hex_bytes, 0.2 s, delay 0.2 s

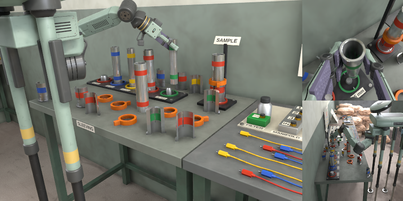R 84 188 1201, 74 65 19, 24 1 -97, 33. Base. Camera 412, -2 34 94, 100 5 0

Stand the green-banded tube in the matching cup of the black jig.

78B7E28288127FD7EED83800800800
